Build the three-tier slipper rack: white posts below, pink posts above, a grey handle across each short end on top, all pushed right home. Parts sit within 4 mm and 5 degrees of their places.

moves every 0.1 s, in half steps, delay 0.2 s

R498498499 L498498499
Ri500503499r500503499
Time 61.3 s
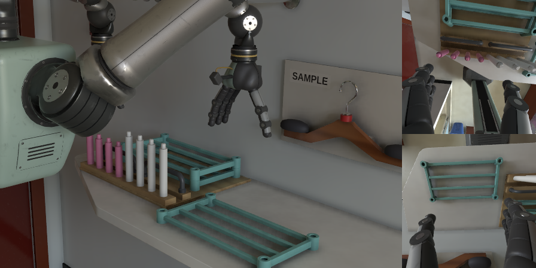C515 R530580579500600500428500570126t500425645i523574647m500574647r477574647e518496506 L437582651499600500572500431126t500576645i523426647m500426647r477426647e363493655

Ri500511495r500511495
Ri500517491r500517491
Ri500520489r500520489
hold
Ri500513491r500513491
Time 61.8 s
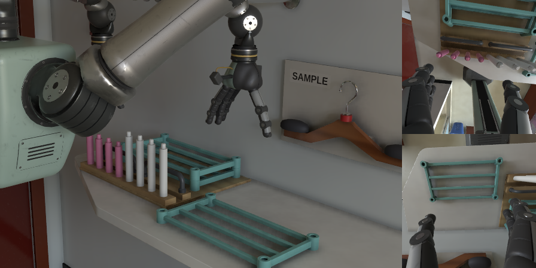C515 R530580579500600500428500570126t500425645i523585641m500574647r477585641e518496506 L437582651499600500572500431126t500576645i523426647m500426647r477426647e363493655

Ri500507494r500507494
hold
Ri500504496r500504496
Li500498499r500498499
Li500490495r500490495
Ri500503498r500503498 Li500486493r500486493
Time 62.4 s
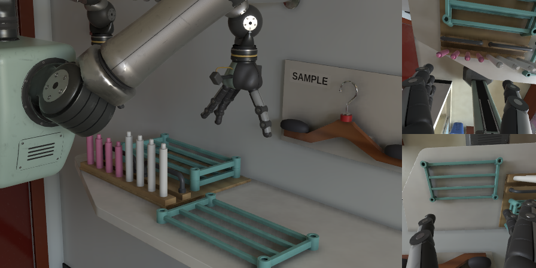C515 R530580579500600500428500570126t500424645i523599633m500574647r477599633e518496506 L437582651499600500572500431126t500576645i523426646m500426647r477426646e363493655

Li500480489r500480489
Ri500504496r500504496 Li500483489r500483489
Li500487491r500487491
Ri500502498r500502498 Li500490492r500490492
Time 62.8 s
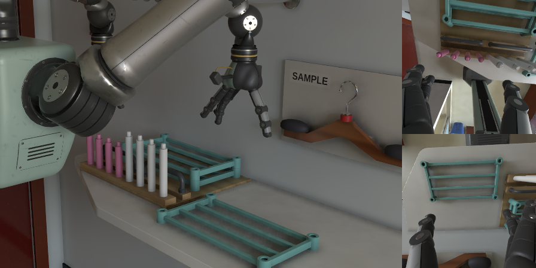C515 R530580579500600500428500570126t500424645i523601631m500574647r477601631e518496506 L437582651499600500572500431126t500576645i523407637m500426647r477407637e363493655

hold
hold
R498498496
R500498493502500501500
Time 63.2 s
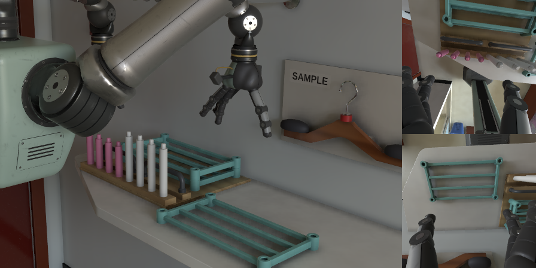C515 R530580579500600500428500570126t500424645i523603629m500574647r477603629e518496506 L437582651499600500572500431126t500576645i523398629m500426647r477398629e363493655

R504496483502502504500
R508496474503504507500e498500477
R509494465503504509500e496500469
R508494455506506513500e499504458
